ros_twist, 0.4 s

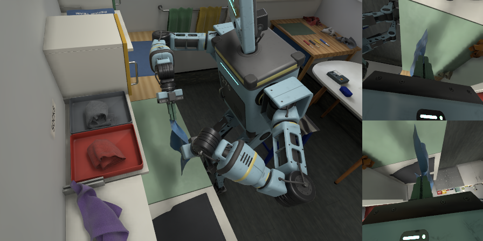R 435 63 280, 0 67 -74, -100 1 0, 3. L 434 266 277, 0 -38 -93, 100 0 0, 2. Base. Camera 697 667 1012, -30 -59 -75, -93 35 10

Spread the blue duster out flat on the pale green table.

right_twist: {linear: {x: 0.011, y: -0.005, z: -0.020}, angular: {x: 0.00, y: 0.00, z: 0.00}}
right_gripper: {position: 0.000}
left_twist: {linear: {x: 0.013, y: 0.000, z: -0.002}, angular: {x: 0.00, y: 0.00, z: 0.00}}
left_gripper: {position: 0.000}
cmd_vel: {linear: {x: 0.000, y: 0.000}, angular: {z: 0.000}}
